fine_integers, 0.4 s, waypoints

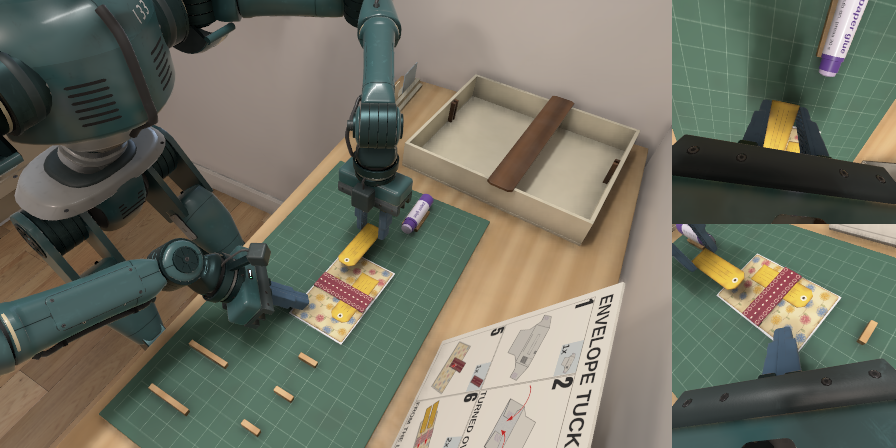R 457 -51 26, 55 53 -65, 71 -70 3, 0. L 488 129 50, 3 0 -100, 100 -5 3, 33. Base. Camera 727 -378 665, -36 57 -74, 85 53 0
45716,-5065,2616,-23943,-10279,-11309,0,48765,12926,5049,22620,21507,339,3259,0,0,0

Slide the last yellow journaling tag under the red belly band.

45685,-5108,2337,-24005,-10275,-11220,20,48825,12676,2890,22840,21522,832,3049,4,4,0
